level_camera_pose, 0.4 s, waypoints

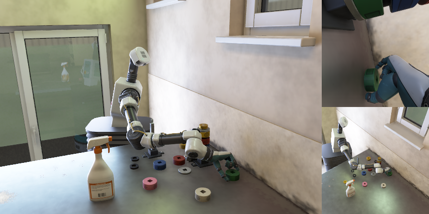R 310 644 1125, 56 74 -37, 72 -21 67, 49, tips 13 3 124, 15 91 125, 6 44 74, -10 40 66, -22 39 59. Base. Camera 665, -1 27 96, 100 3 0
R578661531556574463572479567049t500500500i500500500m500500500r500500500l500500500 B500500500

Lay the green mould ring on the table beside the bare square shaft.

R578661531555575464572479566026t502508500i500488500m500500501r500500499 B500500501
